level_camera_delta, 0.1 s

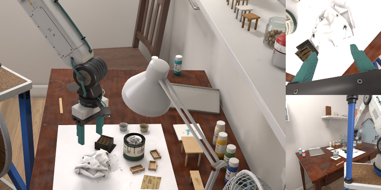R -116 831 1187, 0 100 1, -64 0 -77, 68. Camera 940, 3 49 87, 100 -6 0

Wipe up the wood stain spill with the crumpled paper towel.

R512533488
